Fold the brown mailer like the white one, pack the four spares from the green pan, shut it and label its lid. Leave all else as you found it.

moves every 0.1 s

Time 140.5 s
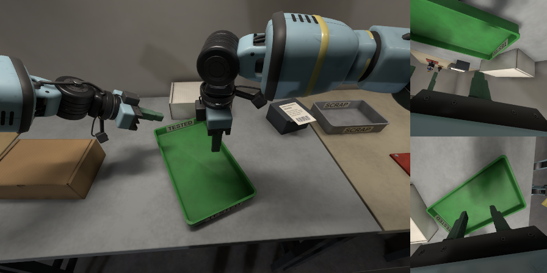C546 R505590330500600505508505400051e579529306 L467589356570557542449499586000e390521278 E495546

B504465500
B504466500
B504468500
B504470500
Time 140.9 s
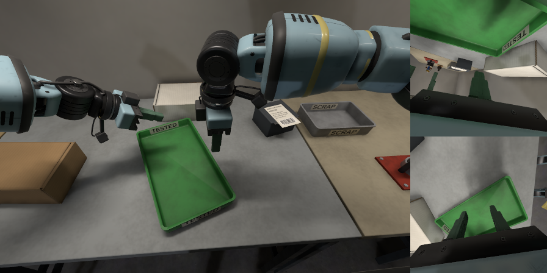C546 R505590330500600505508505400051e579529306 L467589356570557542449499586000e390521278 E495546

B503471500
B503473500
B503475500
B503477500
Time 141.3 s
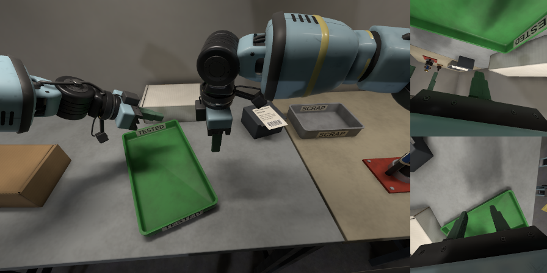C546 R505590330500600505508505400051e579529306 L467589356570557542449499586000e390521278 E495546

B503478500
B503480500
B502483500
B501486500
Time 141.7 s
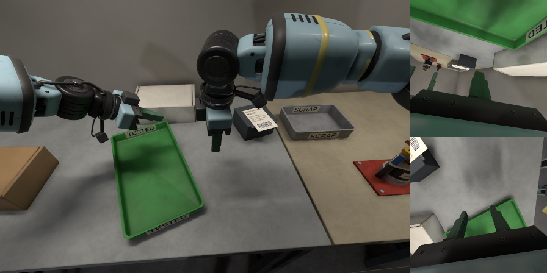C546 R505590330500600505508505400051e579529306 L467589356570558542449499586000e390520278 E495546

B501488500
B501490500
B501492500
B501494500
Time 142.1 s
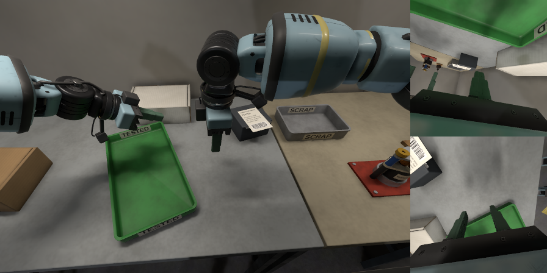C546 R505590330500600505508505400051e580529306 L467589356570557542449499586000e390521278 E495546

hold
hold
hold
R509498504506498502500
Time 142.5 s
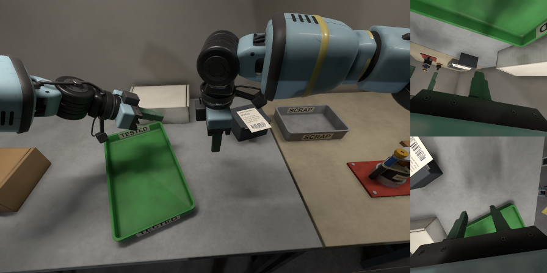C546 R505590330500600505508505400051e580529306 L467589356570557542449500586000e390521278 E495546

R521495509514497505496
R535493514522495507500
R543493518528494508500
R546496519531493508500
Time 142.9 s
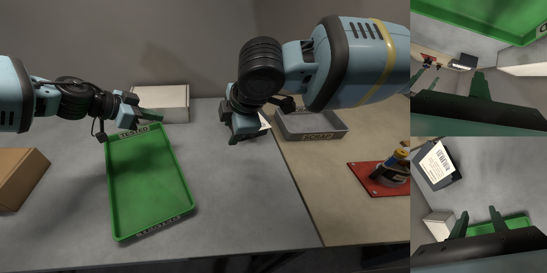C546 R516588335491595529513530405047e599529299 L467589356570557542449500586000e390521278 E495546

R545499519532493508496e562516464
R544503519531494506500e556522462
R541505518530495505500e547528462
R538509516528496505500e541536461
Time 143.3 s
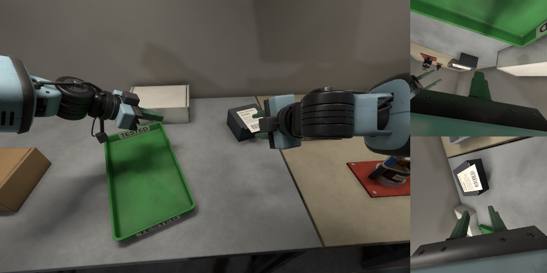C546 R537589344476567570515574434043e623538283 L467589356570557542449500586000e390521278 E495546

R536510516526496504500e535541460
R531509513522497503500e524534466
R523508509516498502497
R513503506510499501500
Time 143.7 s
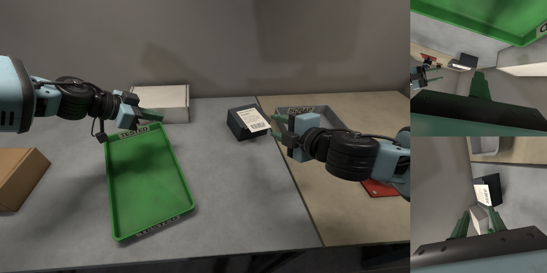C546 R550593349469541586513591461040e634552269 L467589356570557542449499586000e390521278 E495546

R505501503505500500500
hold
R500500501
hold
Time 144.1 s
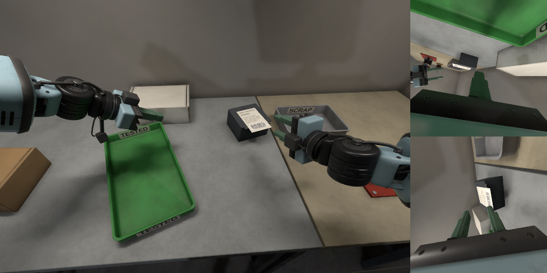C546 R551593350469537587513593465040e635553268 L467589356570557542449500586000e390521278 E495546

hold
hold
R498506502502500501500
R497513504505500502500
R496521507508500502500
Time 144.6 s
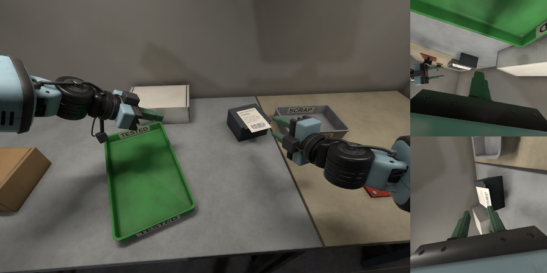C546 R550596351468534589511594468040e634555269 L467590356570557542449500586000e390521278 E495546

R494525510510500503500
R493527512510500503500
R492524514509500503493
R492515518506500502500
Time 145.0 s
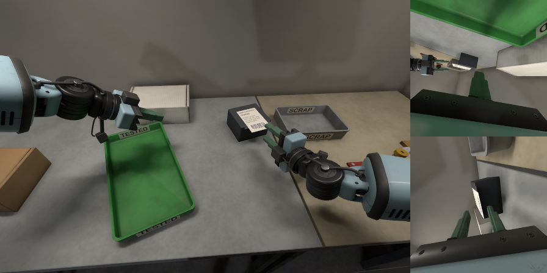C546 R548606356467520592507598481040e630566273 L467590356570557542449499586000e390521278 E495546

R492506521503500501491
R493501517e490501512
R496500511
R499499505
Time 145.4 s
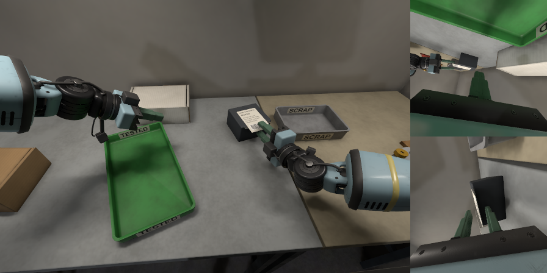C546 R545608363467517593506599484031e625568277 L467590357570557542449499586000e390521278 E495546

hold
R500500500
R500500500500500500470
hold
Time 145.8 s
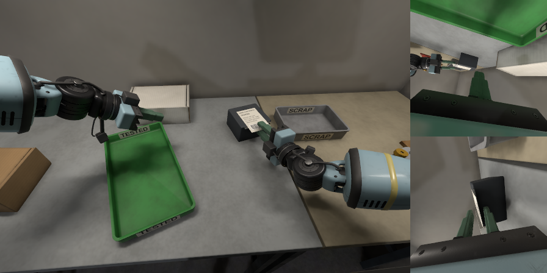C546 R545608364467517593506599484017e625568278 L467590356570557542449500586000e390521278 E495546

hold
hold
R500502500499500500500
hold
hold
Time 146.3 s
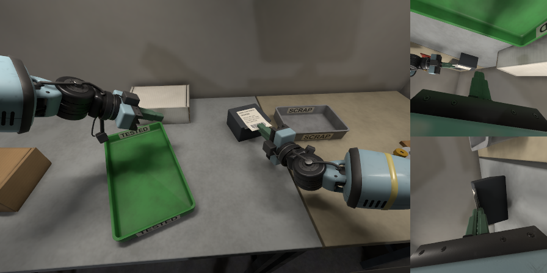C546 R545607364467517593505599484000e625568278 L467590357570557542449499586000e390521278 E495546

hold
R500495500
R500485501
R499470501
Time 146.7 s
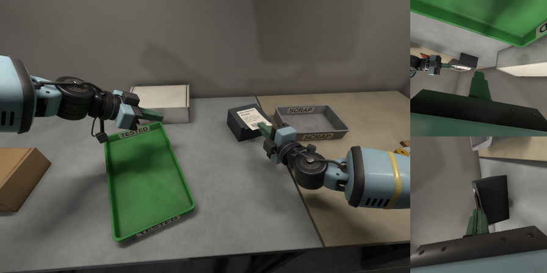C546 R545605364467517593506598484000e626566277 L467590356570557542449500586000e390521278 E495546

R499463501
R500462501e506479500
R500467501
R500476500
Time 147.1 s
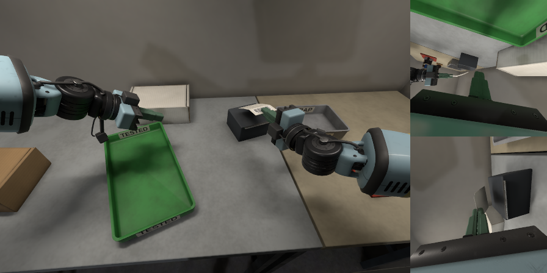C546 R544590364467518593506598483000e628558277 L467589356570557542449500586000e390520278 E495546

R500484500
R500493500
hold
hold
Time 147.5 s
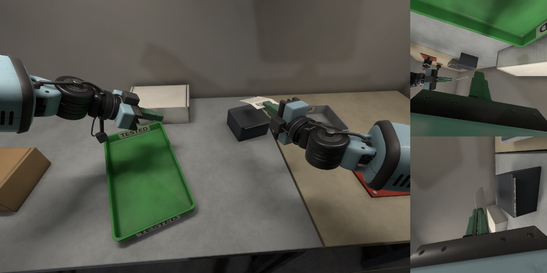C546 R544585364467518593506598484000e628557277 L467589356570557542449500586000e390520278 E495546

hold
B500501500
B499503500
B498506499
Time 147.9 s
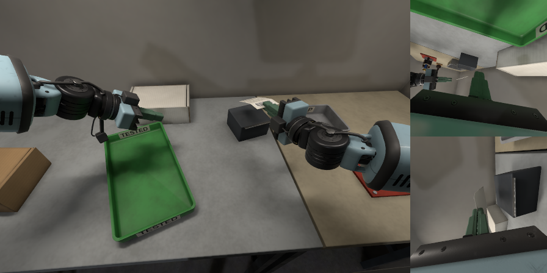C546 R544585364467518593506598484000e628557277 L467589356570557542449500586000e390520278 E495546

B498509499
B497511499
B497513499
B496516499
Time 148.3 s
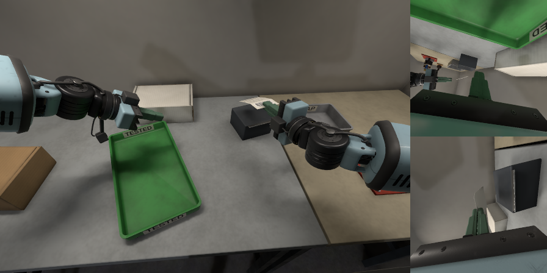C546 R544585364467518593506598484000e628557277 L467589356570557542449500586000e390520278 E495546

B496518499
B495520498
B494522498
B494525498
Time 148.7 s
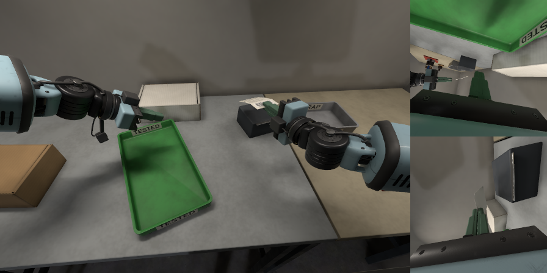C546 R544585364467518593506598484000e628557277 L467589356570557542449500586000e390520278 E495546

B493527498
B493528497
B493530497
B492532497
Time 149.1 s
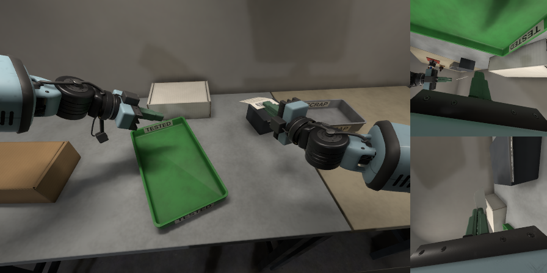C546 R544585364467517593506598484000e628557277 L467589356570557542449499586000e390520278 E495546

B491533498
B491534497
B491536497
B491537497
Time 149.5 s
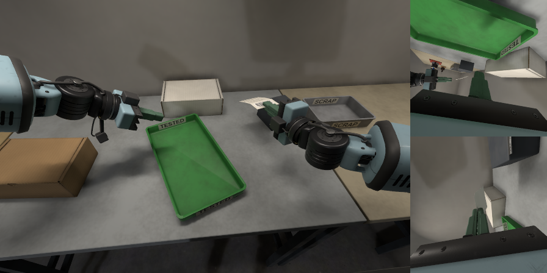C546 R544585364467517593506598484000e627557276 L467589356570557542449499586000e388520277 E495546

B491538497
B491539497
B490539497
B490540496
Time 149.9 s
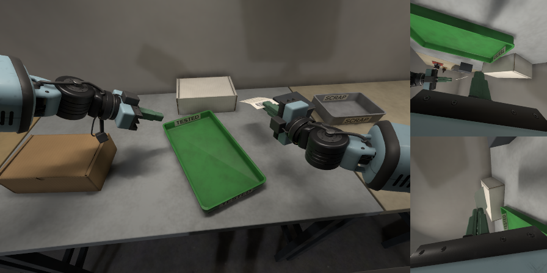C546 R544585364467518593506598484000e629557277 L467589356570557542449500586000e390520278 E495546

B490540496
B490541497
B490541497
B490541496
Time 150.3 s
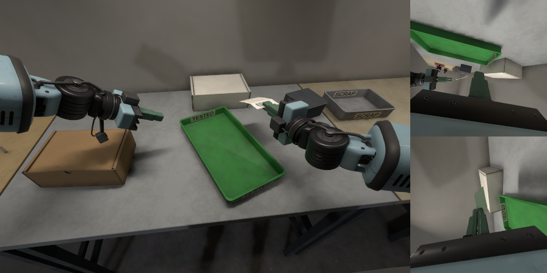C546 R544585364467517593506598484000e628557277 L467589356570557542449500586000e390520278 E495546

B490540496
B490540497
B490539497
B490538497
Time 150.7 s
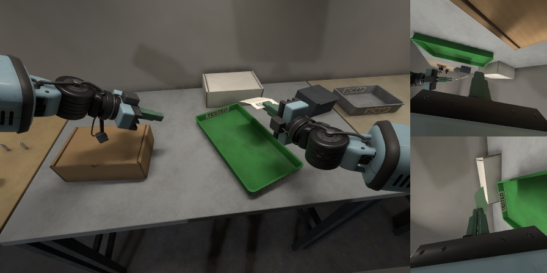C546 R544585364467517593506598484000e628557277 L467589356570557542449500586000e390520278 E495546

B490538497
B491537497
B491536497
B492534497
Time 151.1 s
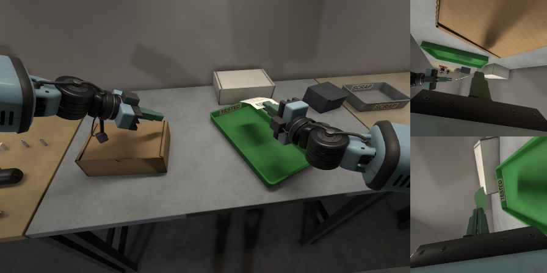C546 R544585364467517593506598484000e629557277 L467589356570557542449500586000e390520278 E495546

B492533497
B492532497
B492530497
B493528498
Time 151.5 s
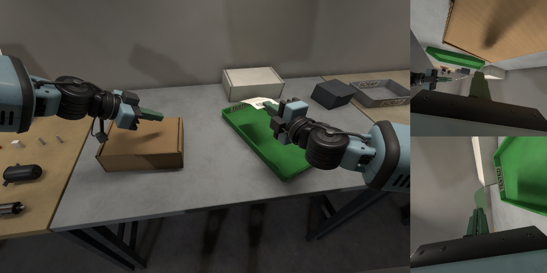C546 R544585364467517593506598484000e629557277 L467589356570557542449500586000e390520278 E495546

B493526498
B494524498
B495522498
B495520498
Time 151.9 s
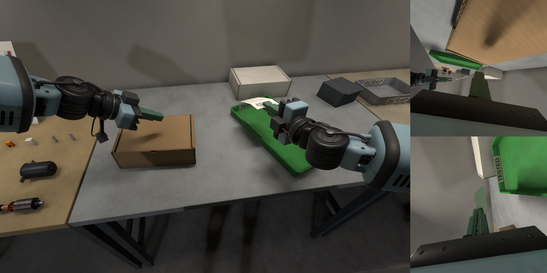C546 R544585364467517593506598484000e629557277 L467589356570557542449499586000e390520278 E495546

B495518498
B496516499
B497513499
B498510499
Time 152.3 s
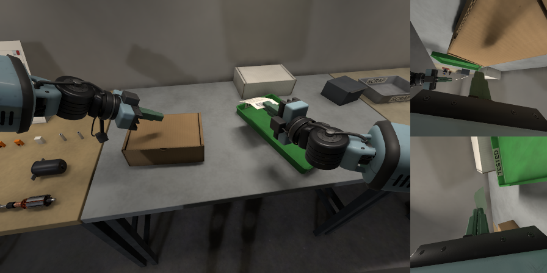C546 R544585364467517593506598484000e629557277 L467589356570557542449500586000e390520278 E495546

B498508499
B498506500
B499504500
hold
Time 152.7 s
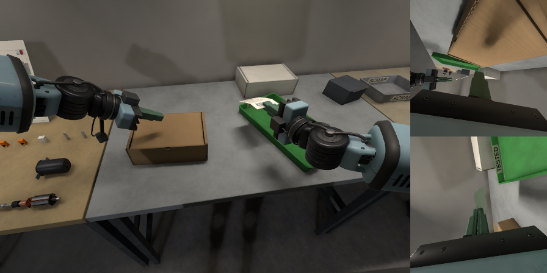C546 R544585364467517593506598484000e629557277 L467589356570557542449499586000e390520278 E495546

hold
hold
hold
hold
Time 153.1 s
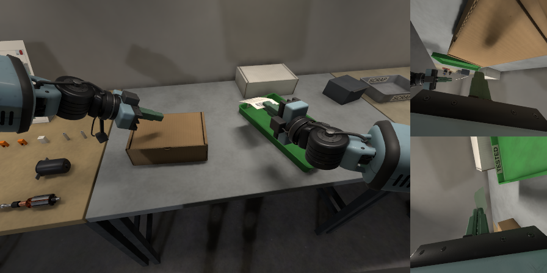C546 R544585364467517593506598484000e628557277 L467589356570557542449500586000e390520278 E495546

hold
hold
R487500498500501500500 L498500501
R471501494499503500500 L495501502
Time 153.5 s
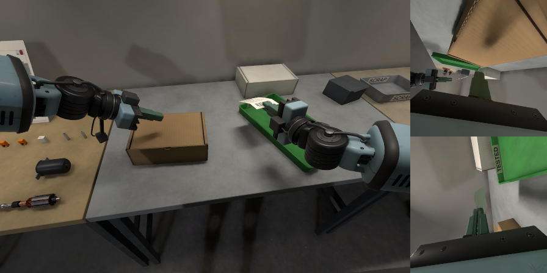C546 R542585364467517593506598484000e627557278 L466589356570557542449499586000e390521278 E495546

R453502491498505500500 L489502503500499500500
R442501489499506500500e453510541 L485502505500498500500
R437501488499506500500e443510542 L481502506500498500500
R437501488499506499500e437512537 L478502507500498500500
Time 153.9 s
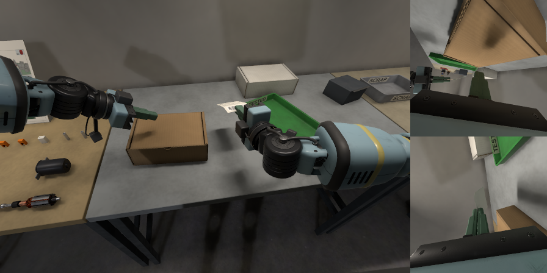C546 R520586359475519595505598481000e609561294 L461590358569557543447499585000e388522276 E495546

R437502488499506499500e432514531 L478503507500497500500
R438502488499507500500e429513525 L479503507
R438502488499507500500e427512518 L481503506499498500500
R438502488500506500500e426511510 L484502505
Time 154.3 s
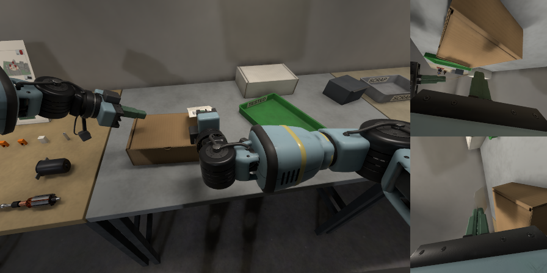C546 R496587355483521596504598480000e579567305 L452591361568557545445500583000e385524275 E495546

R442503488500506500500e430510503 L488501504500499500500
R449506489500505500500e438509497 L491501503500499500500
R466512493500503500500e460508495 L494500502500499500500e495505498
R484514497 L496500502
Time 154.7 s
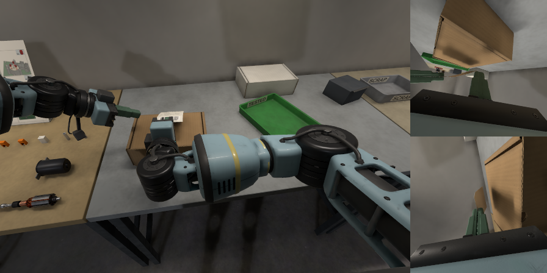C546 R472590350492521597502598479000e554571305 L447591363567558546443500582000e384525274 E495546

R496510499
R500504500
R500501500 L500500500
hold
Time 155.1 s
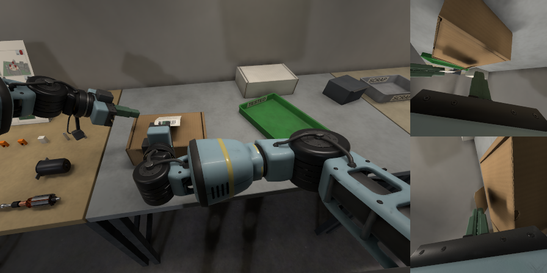C546 R471592349491521597502598479000e552572304 L447592363567558546443500582000e383526274 E495546

hold
hold
hold
L500499499
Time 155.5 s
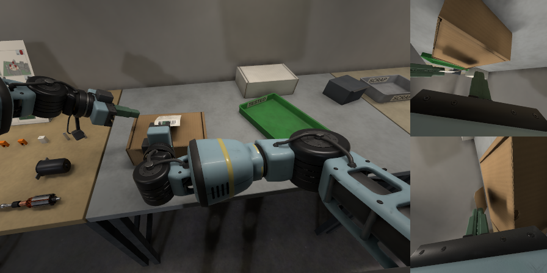C546 R471592349491521597502598479000e552572304 L447592363567558546443500582000e383526274 E495546

hold
hold
hold
R500501500 L506502503
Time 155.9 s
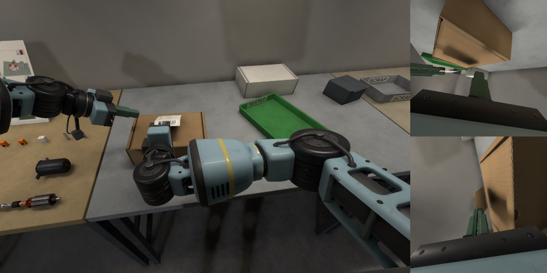C546 R471592349491521597502598479000e552572304 L447592363567558546443500582000e383526274 E495546

R500503500 L513503506
R500506500 L521504509
R500508501 L526503512
R500510501 L529504513
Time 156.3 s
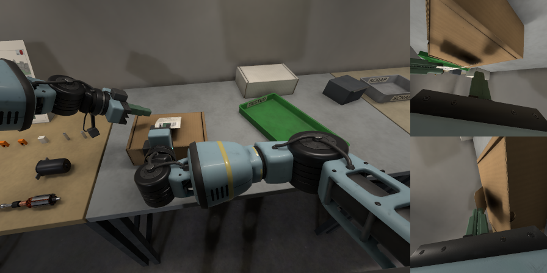C546 R471595350491521597502598479000e552573303 L456593367567558546443500582000e389527279 E495546

R500511500 L529505514
R500511500500501500500 L527508513
R500509500 L524511511
R500507500 L516516507
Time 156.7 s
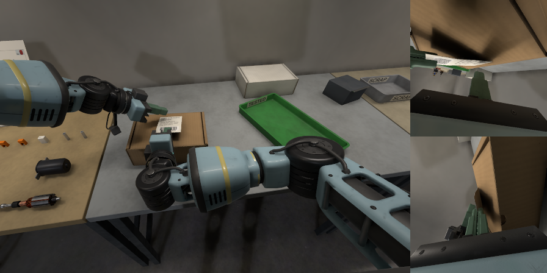C546 R471599350492521598502598479000e551576302 L467597372567558546443500582000e398530286 E495546

R500506500 L507521503
R500504500 L501519501
R500502500 L500512500
R500501500 L500506500
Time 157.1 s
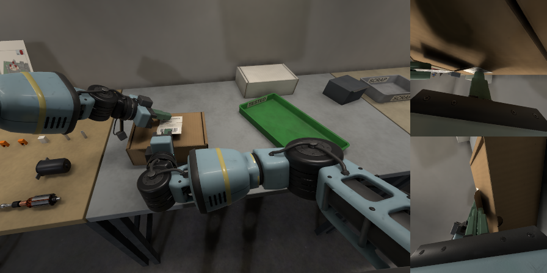C546 R471600350492521598502598479000e552577302 L468603373567557547443500582000e399535287 E495546

L500506499500500500500
L499506499
hold
R500500500500500500514
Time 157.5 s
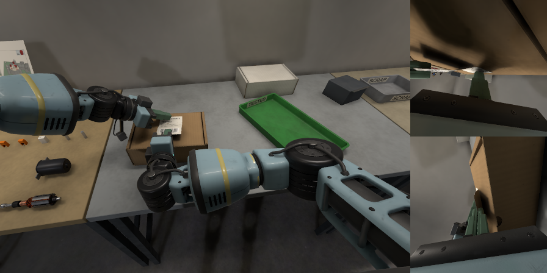C546 R471601350492521598502598479001e551577302 L468603373568556547443499582000e399536287 E495546

hold
hold
hold
R500500499
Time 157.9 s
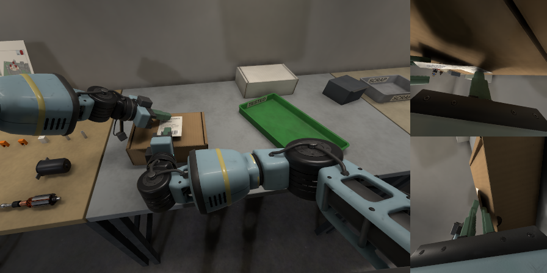C546 R471601350492521598502598479015e551577302 L468603373568556547443499582000e399536287 E495546

R502499490
R507498481
R524497488e522497504
R541497502e539493506 L500506498
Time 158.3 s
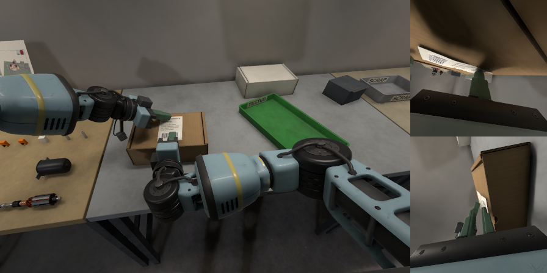C546 R478600345492521598502598479015e556577303 L468603373568556547443500582000e399536288 E495546

R547500511e546493504 L502506494
R542504512 L503506489
R525509509 L503507482
R509514504 L503507476
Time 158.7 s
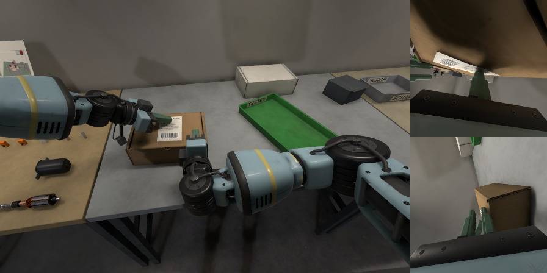C546 R492602348492521597502598479015e572576303 L469603368568556547443499582000e396534286 E495546

R501511501 L503507474
L504508474
L505508474
L505508474
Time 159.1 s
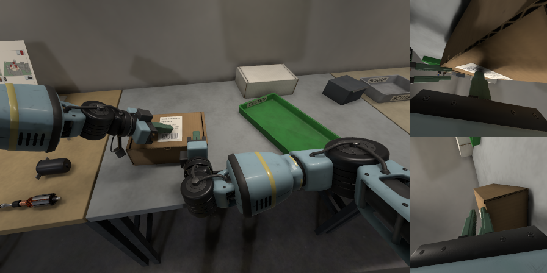C546 R492603349492519598501598481012e572577303 L472603357568556548443499582000e392532283 E495546

L505508476
L504507478
L503507483
L501507490
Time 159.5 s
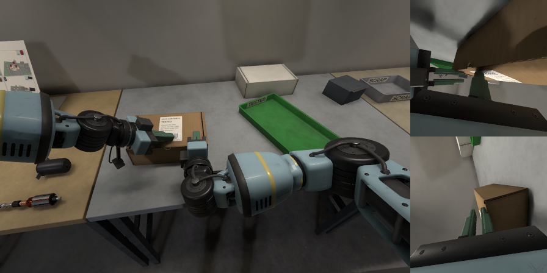C546 R492603349492519598501598481012e572577303 L474603349568556547443499582000e389530281 E495546

L495507495
L488507499
L483507504
L482506510
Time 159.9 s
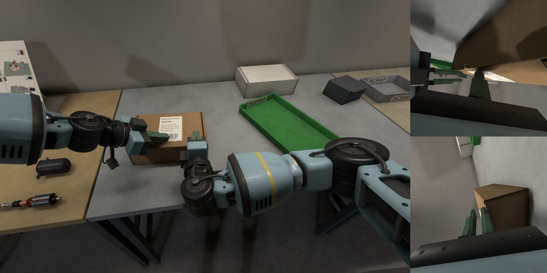C546 R492603349492519598501598481012e572577303 L470603349568556547443499582000e386530279 E495546

L487506518
L493506523
L497506526
L497506526
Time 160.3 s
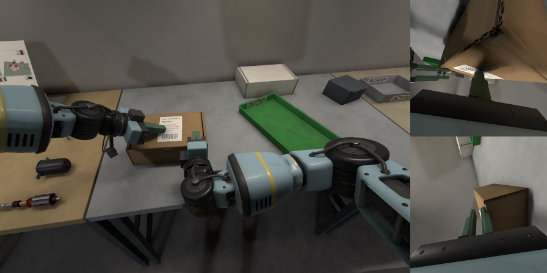C546 R492603349492519598501598481013e572577303 L466603359568556547443499582000e389532281 E495546

L497506526
L498506525
L498506524
L498506522
